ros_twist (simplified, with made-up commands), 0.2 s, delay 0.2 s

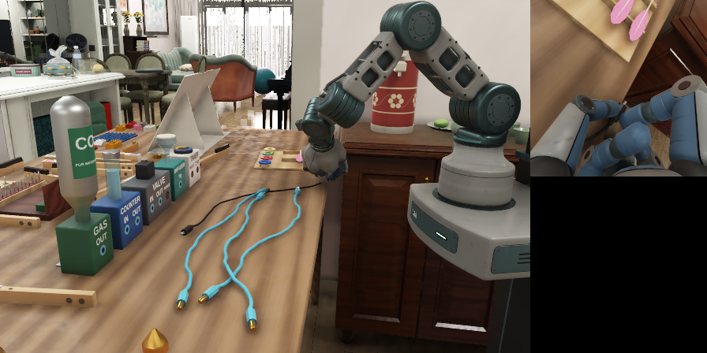R 272 -340 19, -28 -64 -72, -92 40 0, 6, tips 0 -11 157, 21 0 125, 0 14 159, 23 0 99. Base. Camera 616 820 380, -14 -95 -29, -99 15 0

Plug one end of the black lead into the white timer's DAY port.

twist: {linear: {x: 0.000, y: 0.000, z: 0.000}, angular: {x: -0.01, y: -0.01, z: 0.01}}
gripper: {position: 0.000}
thumb: {thumb_x: 0.000, thumb_y: -0.022, thumb_z: 0.004}
index: {index_x: 0.000, index_y: 0.000, index_z: 0.000}
middle: {middle_x: 0.000, middle_y: -0.010, middle_z: -0.005}
ring: {ring_x: 0.000, ring_y: 0.000, ring_z: 0.000}
cmd_vel: {linear: {x: 0.000, y: 0.000}, angular: {z: 0.00}}
